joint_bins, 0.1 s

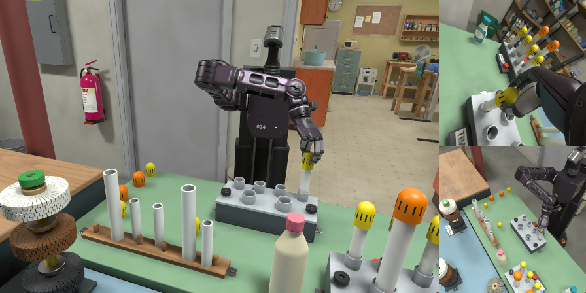R joints 116 16 -100 108 77 -65 71, 466 92 1108, 2 -1 -100, 89 46 1, 32, tips 14 17 104, 18 62 105, 1 60 105, -8 36 47, -18 35 43. Torso joints 677. Base. Camera 1281 -122 1451, -93 -6 -37, -8 100 3

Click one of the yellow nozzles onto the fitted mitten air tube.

131 129 131 126 134 126 124 154 128 125 128 129 132 128 129 133 128 128 126 130 128 126 129 128 128 128 128
